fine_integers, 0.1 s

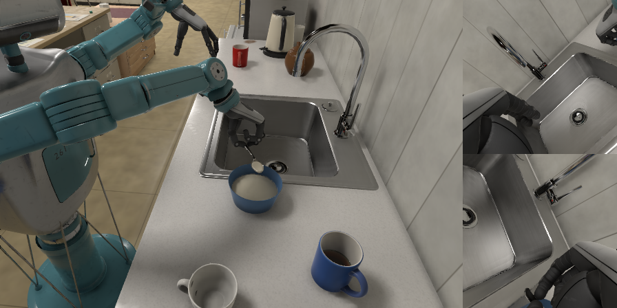R 657 -1 101, 5 -23 -97, 94 35 -4, 0, tips 18 35 107, 20 53 108, 6 38 69. L 473 276 249, 0 0 -100, -100 0 0, 96, tips 15 12 123, 21 -106 124, 4 -106 125. Camera 651 -619 560, -5 79 -61, 100 8 3
65658,-109,10102,16813,24369,-2456,0,1829,3462,10698,1951,5320,10786,561,3767,6865,47340,27647,24912,-22233,22195,-1,9600,1521,1197,12310,2117,-10567,12423,410,-10621,12529

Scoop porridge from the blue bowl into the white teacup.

65545,202,10672,16789,24348,-2449,0,1821,3848,10524,1983,5002,10559,560,3760,6866,47329,27657,24915,-22233,22195,-12,9600,1521,1197,12310,2117,-10567,12423,410,-10621,12529
